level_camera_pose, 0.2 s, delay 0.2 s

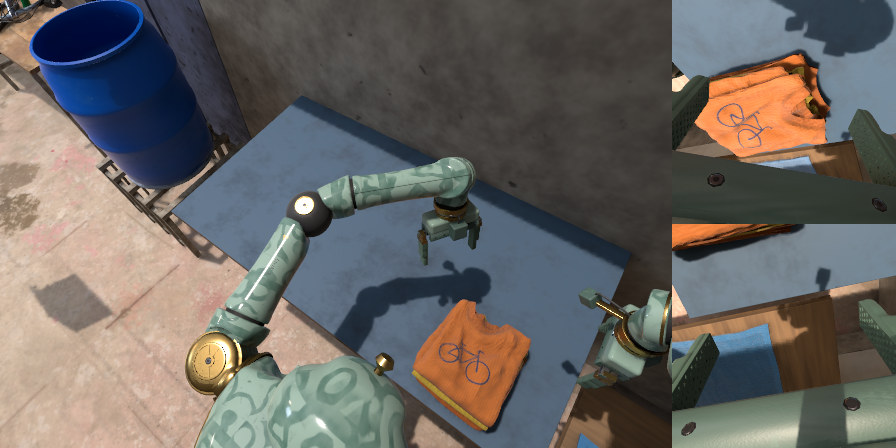R 431 759 154, -1 100 -1, 60 1 80, 110. L 200 786 396, 9 95 -29, 95 1 31, 110. Base. Camera 1020, -7 85 52, 100 8 0
R608690289499600499560501580110 L550697349509595471595501531110 B500500500

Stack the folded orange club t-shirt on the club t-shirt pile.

done
